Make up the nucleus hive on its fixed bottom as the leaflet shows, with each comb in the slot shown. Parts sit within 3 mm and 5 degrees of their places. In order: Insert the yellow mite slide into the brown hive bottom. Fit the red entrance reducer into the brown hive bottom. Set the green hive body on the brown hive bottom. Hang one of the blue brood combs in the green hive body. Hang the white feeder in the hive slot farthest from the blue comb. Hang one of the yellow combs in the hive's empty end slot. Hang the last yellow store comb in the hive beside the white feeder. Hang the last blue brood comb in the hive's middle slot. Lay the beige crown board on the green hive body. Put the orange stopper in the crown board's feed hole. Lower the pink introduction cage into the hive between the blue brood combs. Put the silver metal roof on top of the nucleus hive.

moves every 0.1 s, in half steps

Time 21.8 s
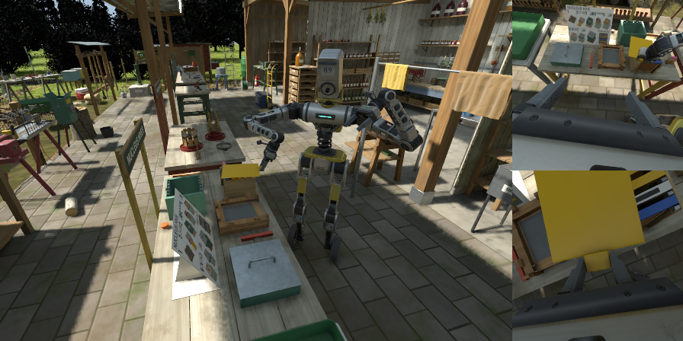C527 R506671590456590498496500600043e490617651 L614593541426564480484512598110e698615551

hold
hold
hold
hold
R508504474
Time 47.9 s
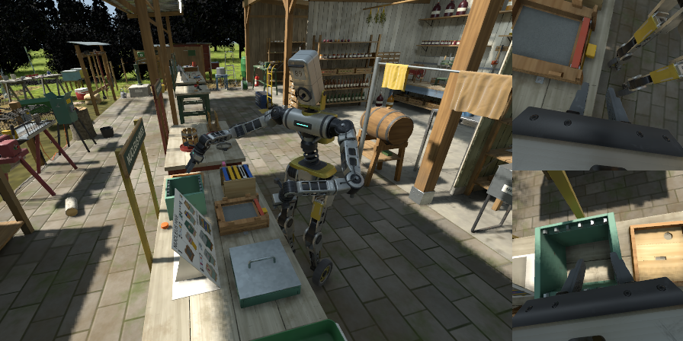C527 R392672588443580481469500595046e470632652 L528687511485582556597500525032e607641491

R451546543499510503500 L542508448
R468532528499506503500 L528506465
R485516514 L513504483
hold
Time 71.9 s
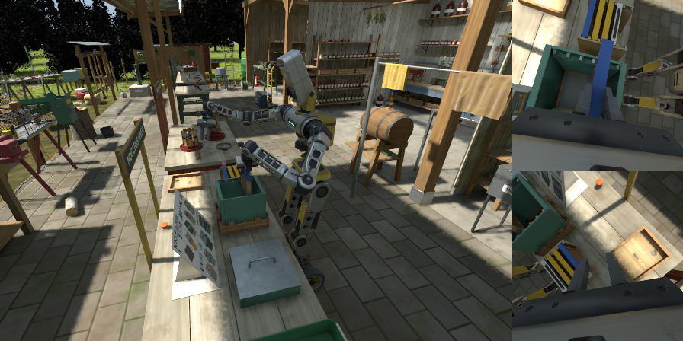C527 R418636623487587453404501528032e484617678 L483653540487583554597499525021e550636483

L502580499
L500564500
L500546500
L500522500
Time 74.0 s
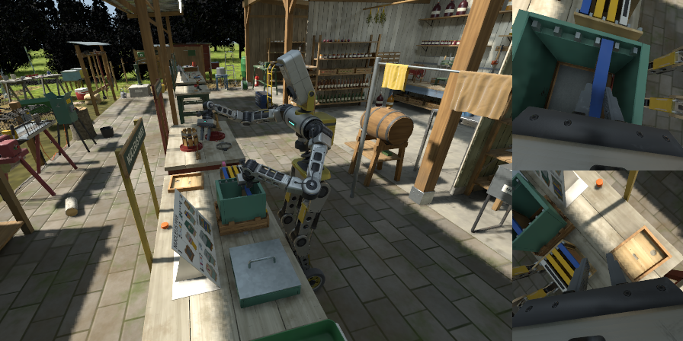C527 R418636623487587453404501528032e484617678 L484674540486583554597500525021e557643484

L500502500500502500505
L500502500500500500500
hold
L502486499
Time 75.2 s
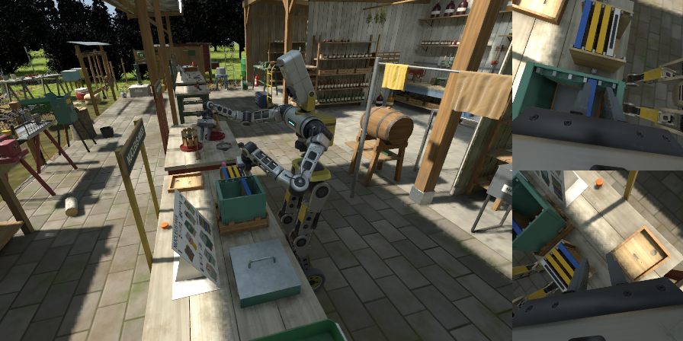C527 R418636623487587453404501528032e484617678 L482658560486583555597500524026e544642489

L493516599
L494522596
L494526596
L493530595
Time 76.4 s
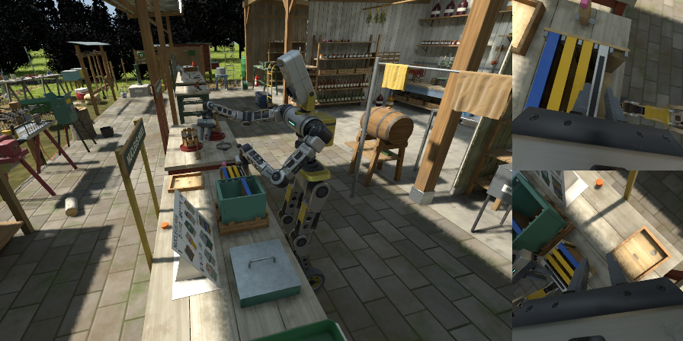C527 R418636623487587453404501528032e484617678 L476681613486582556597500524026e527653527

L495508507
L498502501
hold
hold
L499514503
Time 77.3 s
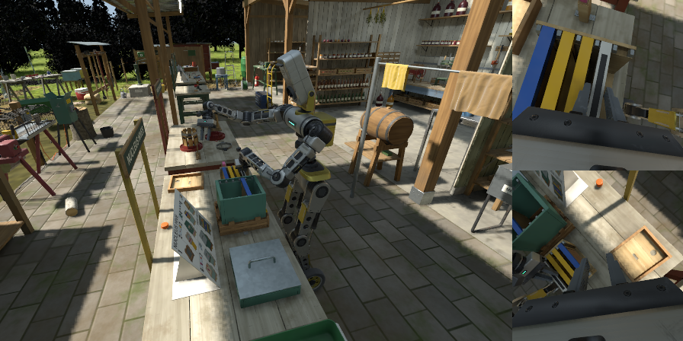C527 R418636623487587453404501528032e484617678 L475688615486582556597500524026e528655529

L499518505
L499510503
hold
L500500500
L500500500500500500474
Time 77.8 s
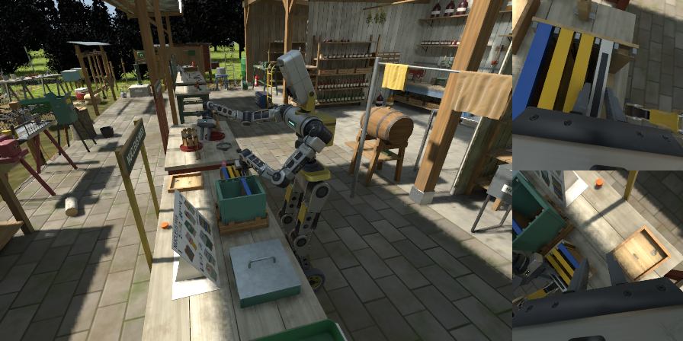C527 R418636623487587453404501528032e484617678 L475690616486582556597500524026e529655530

hold
hold
hold
L500490500
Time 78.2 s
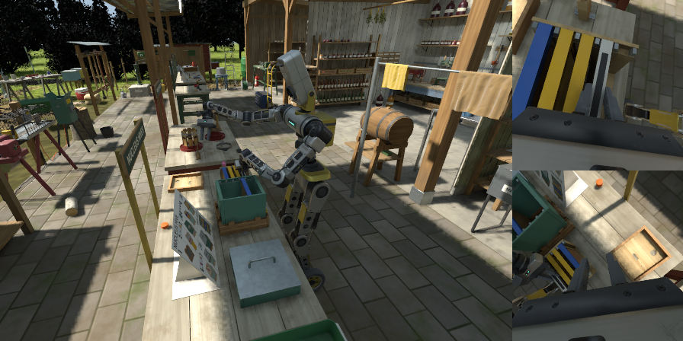C527 R418636623487587453404501528032e484617678 L475690616486582556597500524021e529655530

L500474500
L500450500
L500432500
L500418500
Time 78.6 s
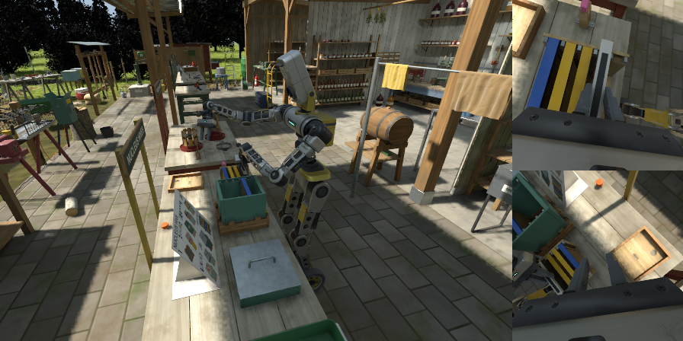C527 R418636623487587453404501528032e484617678 L475678615486582556597500524021e526653529

L500412500
L500412500e475474508
L500412500
L500422500
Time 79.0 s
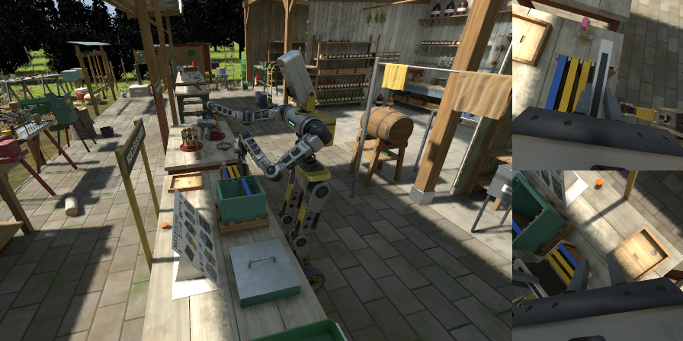C527 R418636623487587453404501528032e484617678 L475659615486582556597500524021e520646530

L500440500
L500464500
L501484502
hold
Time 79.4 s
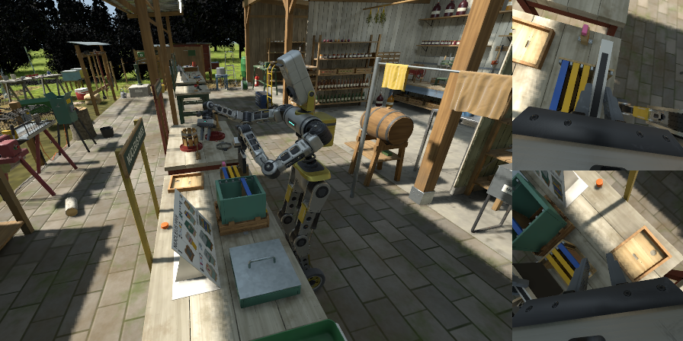C527 R418636623487587453404501528032e484617678 L475652615486582556597500524021e517642531

hold
hold
L493478483
L488456463
L483440443
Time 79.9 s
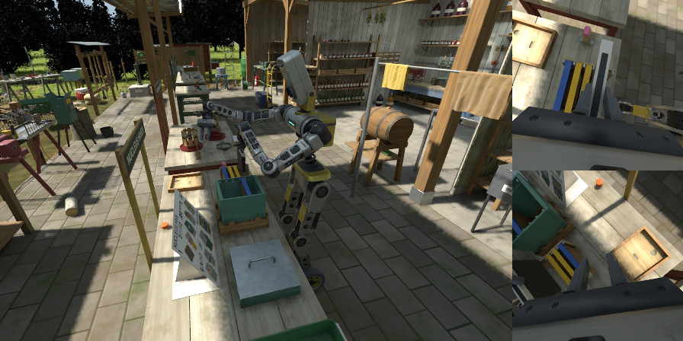C527 R418636623487587453404501528032e484617678 L474648612486582556597500524021e516640529

L479436429
L479440415
L478452406e505480453
L478464402
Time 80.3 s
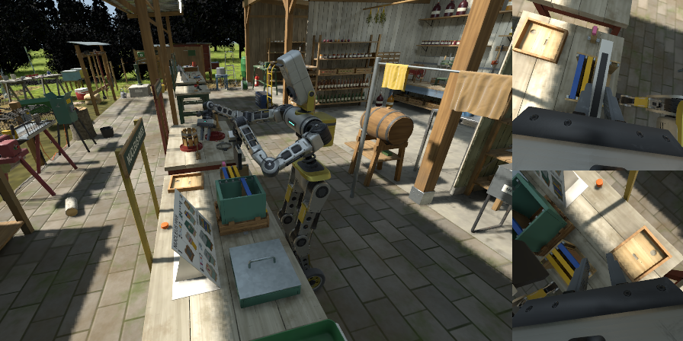C527 R418636623487587453404501528032e484617678 L469635594486582556597500524021e515634519

L477472400
L476478396
L476486396
L478494395e525476439
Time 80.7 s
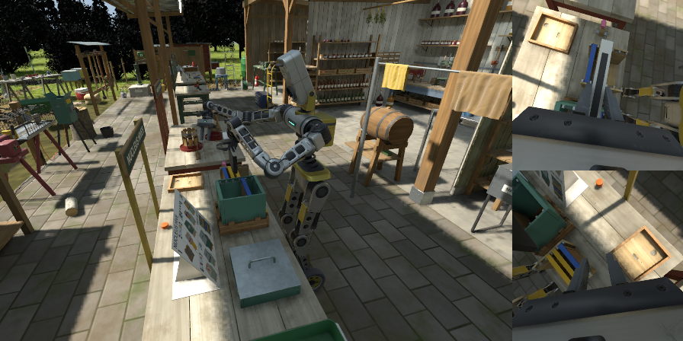C527 R418636623487587453404501528032e484617678 L464631571486582556597500524021e518630508

L478498395e527478443
L478506395
L479514396
L482524402
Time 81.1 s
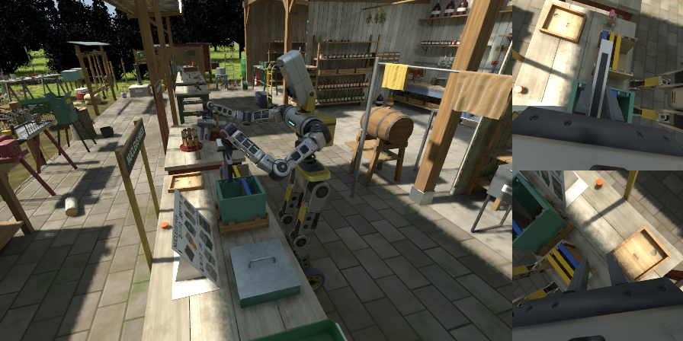C527 R418636623487587453404501528032e484617678 L459632548486581556597500524021e524626497

L483534411
L488550440
L494564469
L497578488
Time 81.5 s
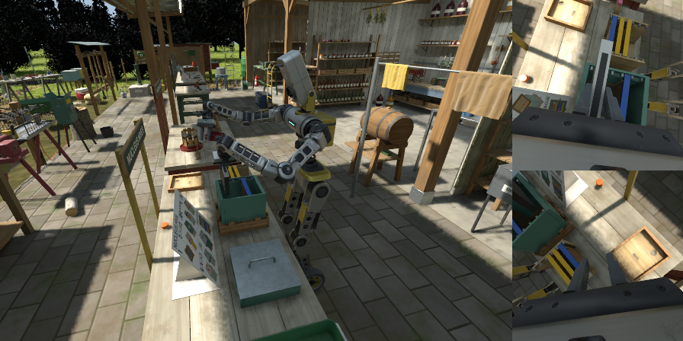C527 R418636623487587453404501528032e484617678 L457643534486581556597500524021e529628493

L500586496
L500588500
L501584502
L501570502
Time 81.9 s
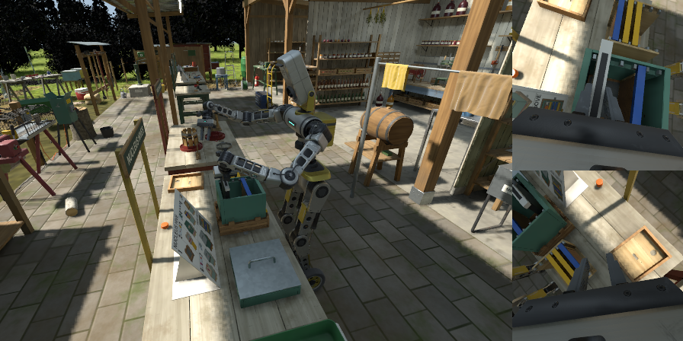C527 R418636623487587453404501528032e484617678 L457662534486582556597500524021e533636494

L500550500
L500524500
hold
hold
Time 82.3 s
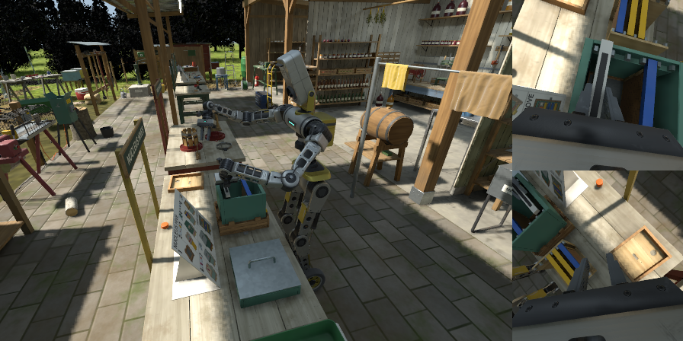C527 R418636623487587453404501528032e484617678 L457668534486582556597500524021e534638495

hold
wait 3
L500506500
L500514500
L502520499
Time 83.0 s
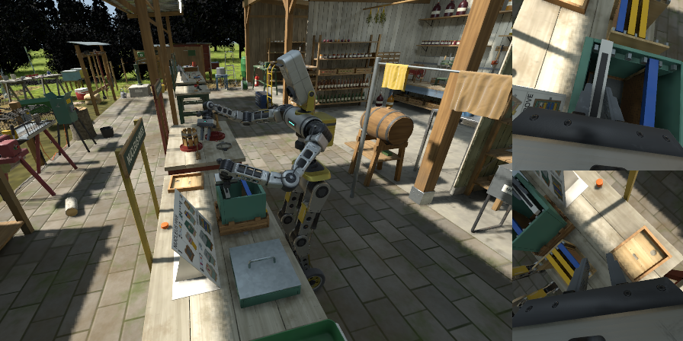C527 R418636623487587453404501528032e484617678 L457670534486582556597500524021e535639495

L502520499
L500518500e502512508
L500514500
L500508500
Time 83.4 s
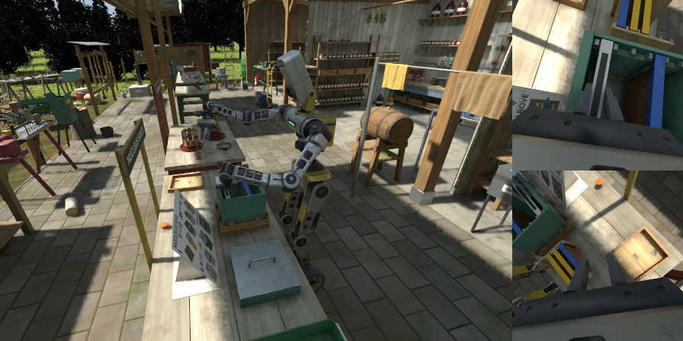C527 R418636623487587453404501528032e484617678 L457674534486582556597500524021e535641496

hold
hold
L500502500500500500510
L500502500500500500505
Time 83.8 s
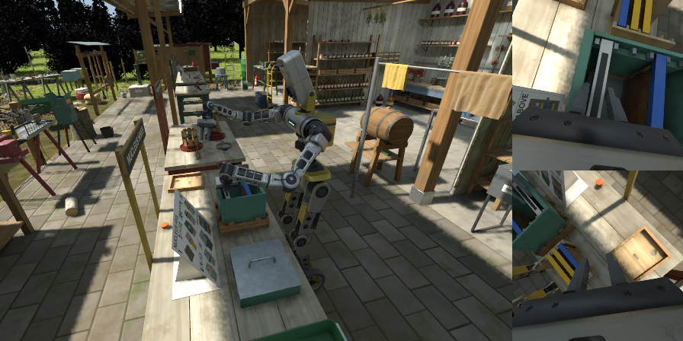C527 R418636623487587453404501528032e484617678 L457674534486582556597500524031e535641496

hold
hold
L500496500
L501476497
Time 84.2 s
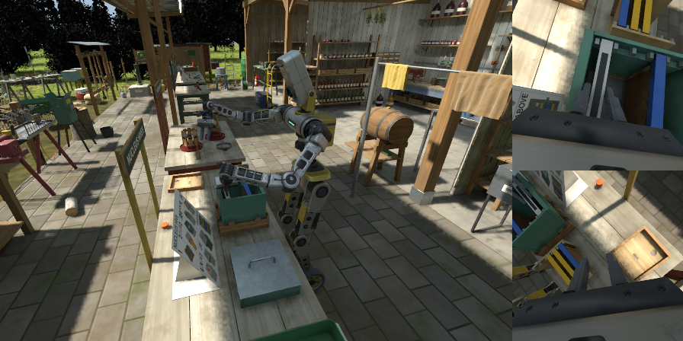C527 R418636623487587453404501528032e484617678 L457674534486582556597500524026e535641496

L503452494
L506438503
L509436520
L512448553
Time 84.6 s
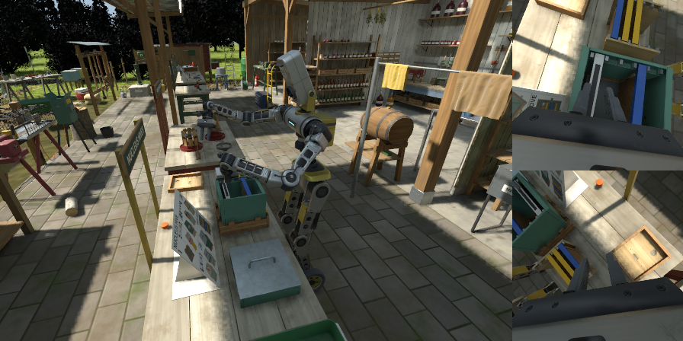C527 R418636623487587453404501528032e484617678 L458661536486582556597500524026e534637494

L515464582
L513484599499500498500
L509498603
L506510605e476522546
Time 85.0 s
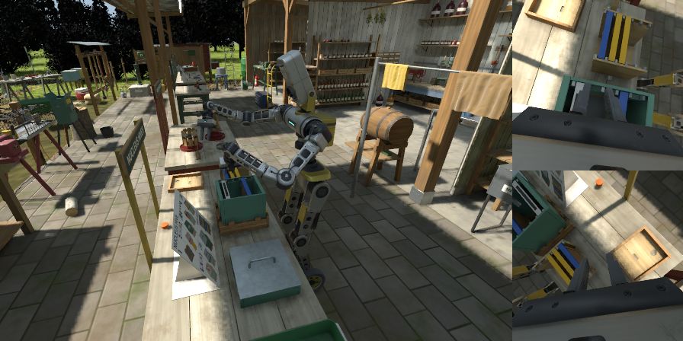C527 R418636623487587453404501528032e484617678 L461658558486582555597500524026e530639499

L506518603
L505524601
L507528600500500500500
L506532598
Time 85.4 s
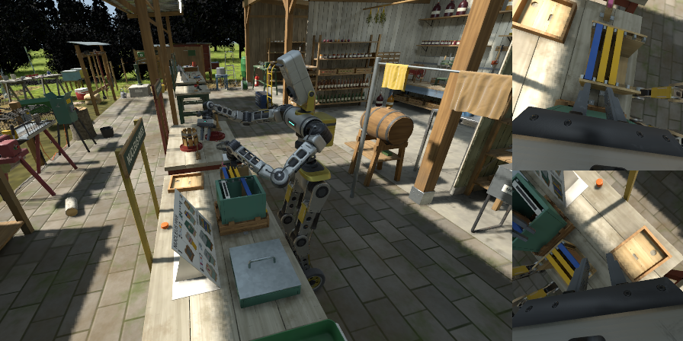C527 R418636623487587453404501528032e484617678 L462663580487582555597499524026e526643510

L508536597
L509542594
L510548589e494522561
L511554582498500501500e499524558
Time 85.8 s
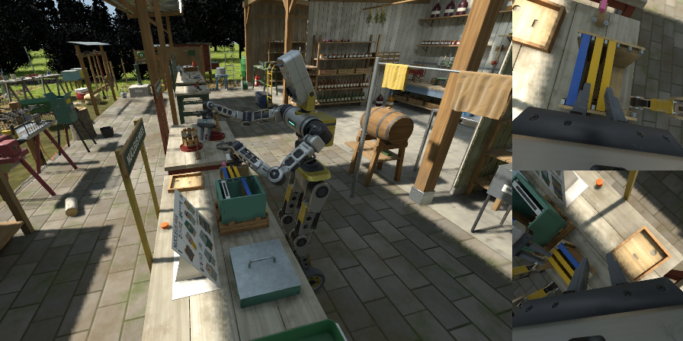C527 R418636623487587453404501528032e484617678 L464673600487582555597499524026e523647522

L513554574
L512544556500500500500
L509532536
L505516516
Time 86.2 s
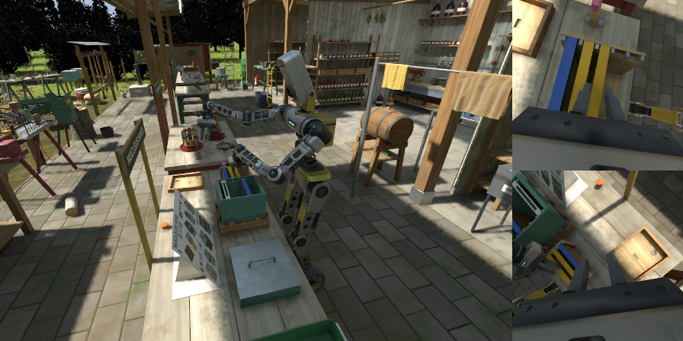C527 R418636623487587453404501528032e484617678 L467682611487583555597499524026e524651531

hold
L500500500
hold
L500502500
L499514503
L499526505499500498500
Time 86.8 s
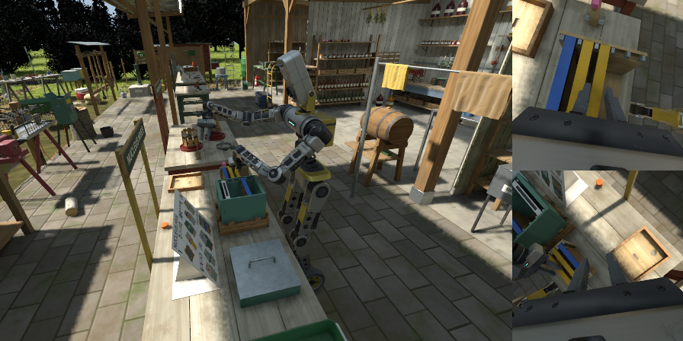C527 R418636623487587453404501528032e484617678 L467684612487583555597499524026e524651531

L500528507
L499526505
L499522505
L499518505
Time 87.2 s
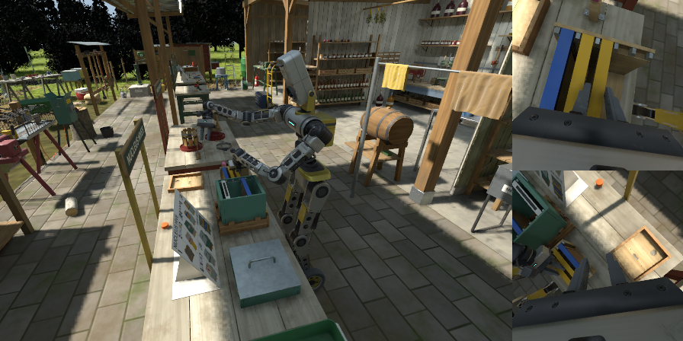C527 R418636623487587453404501528032e484617678 L466689613487583554597499524026e525652533

hold
L500504500
L500500500498500501473
hold
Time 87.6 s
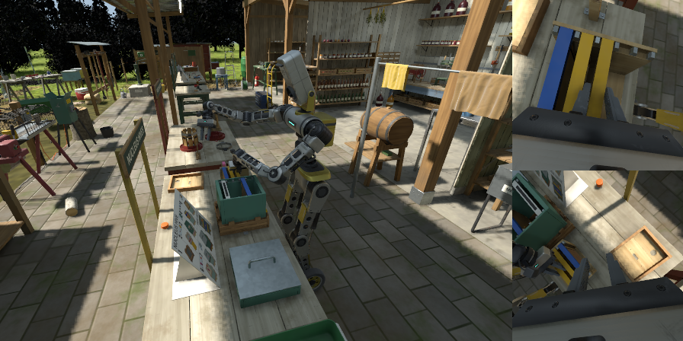C527 R418636623487587453404501528032e484617678 L466690613487583554597500524021e525652534

hold
L499500498
L499496498
L499482498
L500462500
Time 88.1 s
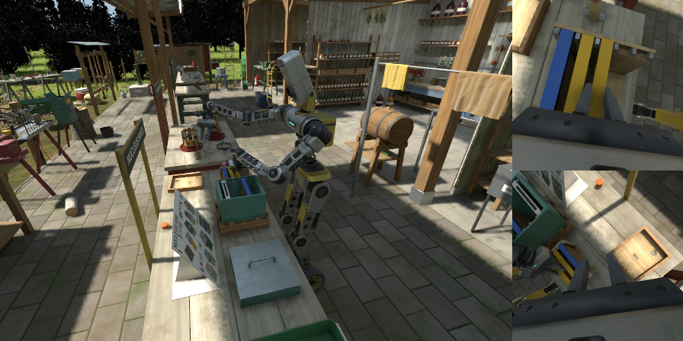C527 R418636623487587453404501528032e484617678 L466688613487583554597499524021e524652533

L501438502
L500422500
L500412500e479476500
L500412500
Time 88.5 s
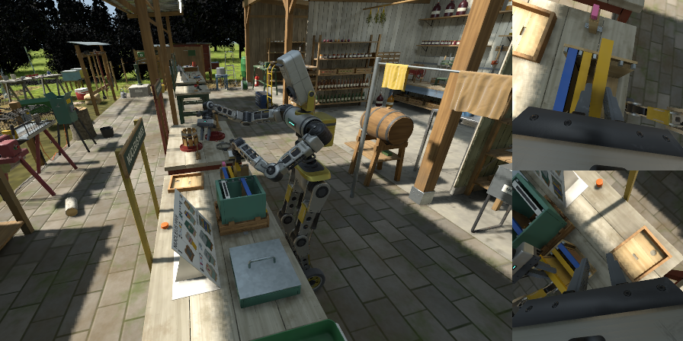C527 R418636623487587453404501528032e484617678 L466671613487583554597500524021e520647533

L501412502
L500414500
L500430500
L501450502
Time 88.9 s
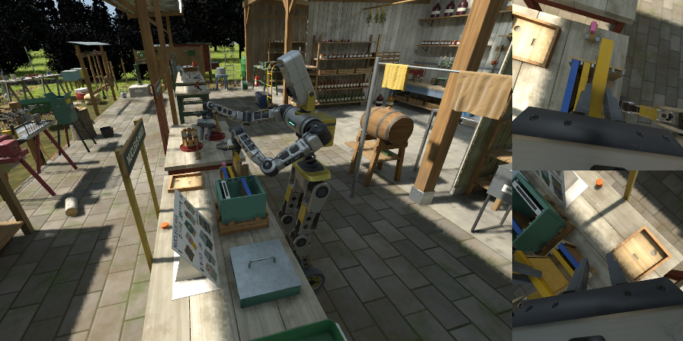C527 R418636623487587453404501528032e484617678 L466655613487583554597500524021e515640533

L499474503
L500492500
hold
hold
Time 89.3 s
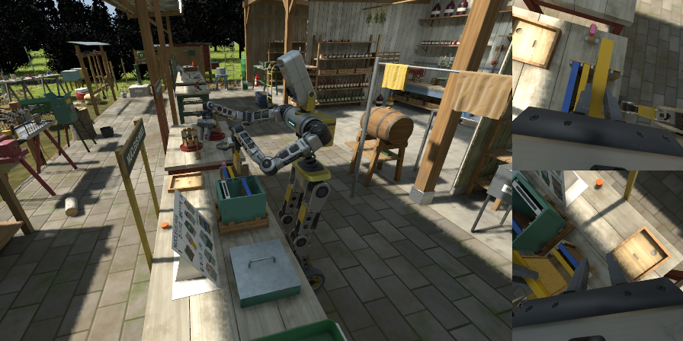C527 R418636623487587453404501528032e484617678 L466653613487583554597500524021e514639533

L503476482
L508452463
L517436442e500488465
L524434426
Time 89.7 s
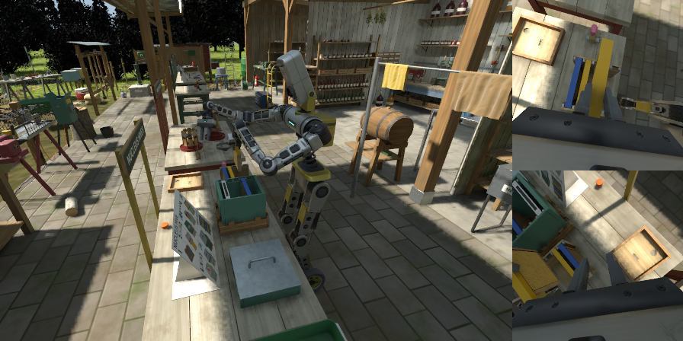C527 R418636623487587453404501528032e484617678 L469642604487583554597500524021e514636529

L531442415
L536454407e519488422
L542468401e531488410
L544478400e542484401
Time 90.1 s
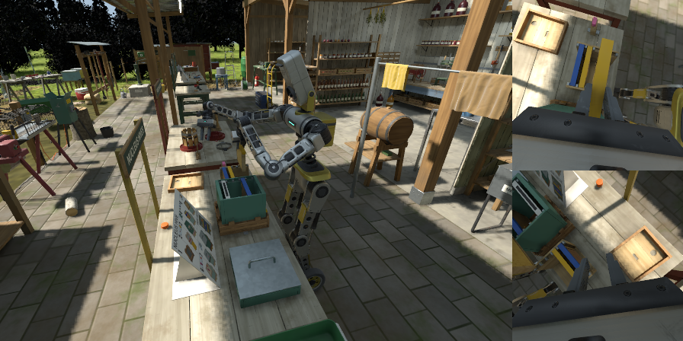C527 R418636623487587453404501528032e484617678 L477633583487583554597500524021e518634513

L546488399e554484402
L545496398e563492410
L542504397e573506423
L540512398502500499500
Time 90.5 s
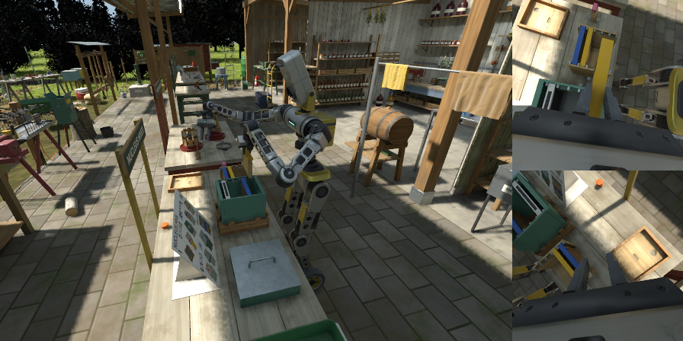C527 R418636623487587453404501528032e484617678 L486633561487583554597500524021e531632493

L537518400
L534526406
L523540431
L510556462
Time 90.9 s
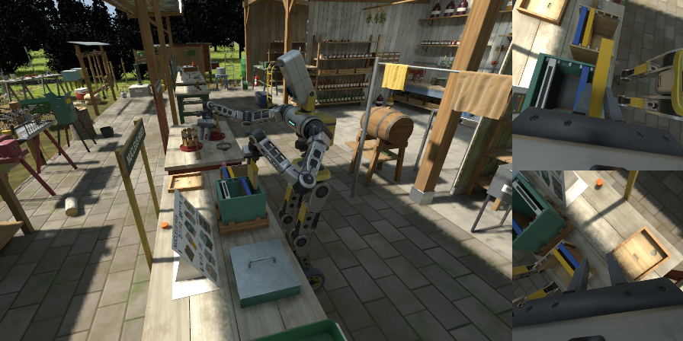C527 R418636623487587453404501528032e484617678 L492640544487583555597500524021e549634482

L503572485
L501586495
L502590499
L500586500
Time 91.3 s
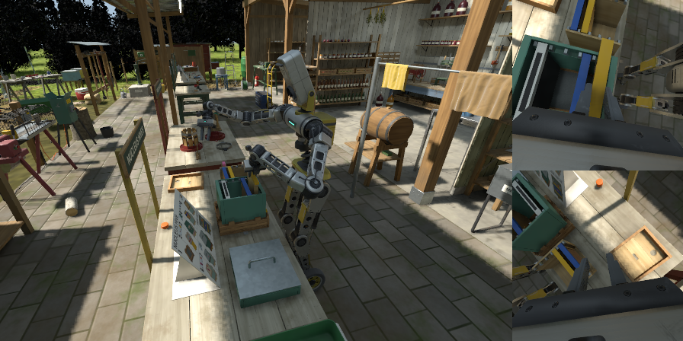C527 R418636623487587453404501528032e484617678 L493659543487583555597499524021e558640482

L500570500
L500550500
L502526499
L502508499
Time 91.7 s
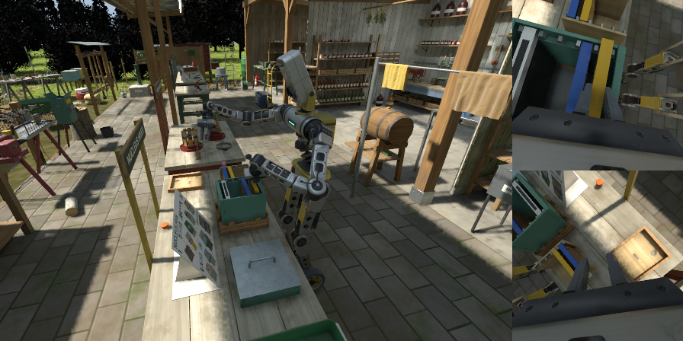C527 R418636623487587453404501528032e484617678 L493669543487583555597499524021e562643483

hold
hold
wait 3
L498506501498500501500
L498514501
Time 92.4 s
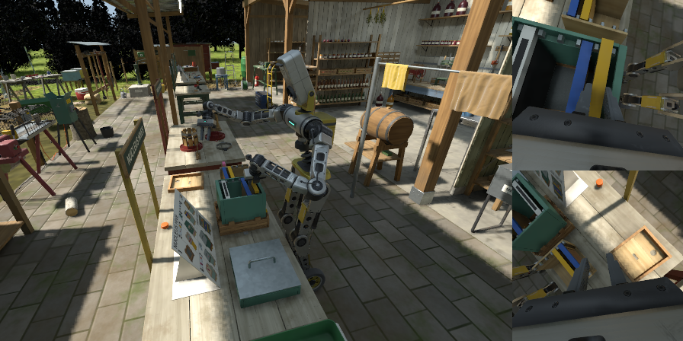C527 R418636623487587453404501528032e484617678 L492670543487583554597500524021e562643483

L501518502
L500518500
L500518500
L500516500
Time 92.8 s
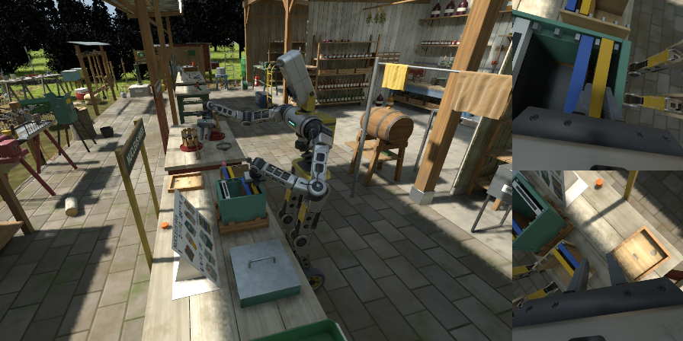C527 R418636623487587453404501528032e484617678 L492674543487583554597500524021e563644483

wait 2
L500500500
hold
L500502500498500501510
L500502500500500500505
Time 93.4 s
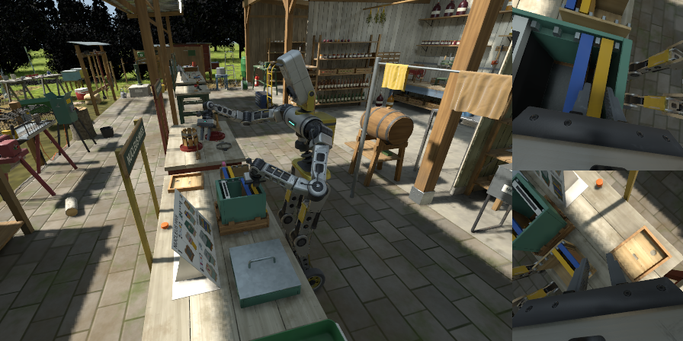C527 R418636623487587453404501528032e484617678 L492674543486583554597500524031e564645484

L500496500e499506503
L500476496
L501456495
L497442499
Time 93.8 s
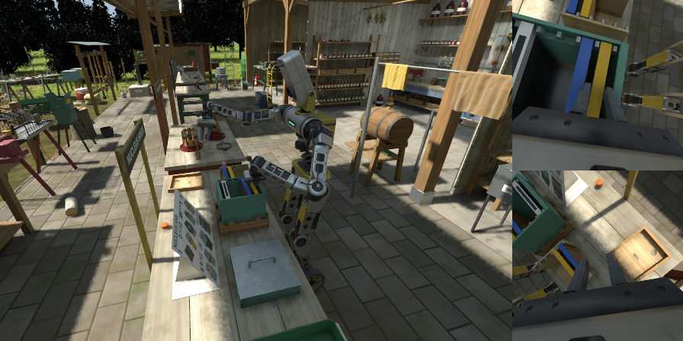C527 R418636623487587453404501528032e484617678 L492669542486583554597500524026e563644483

L490442515
L475454545
L462470570502500499500
L456488583
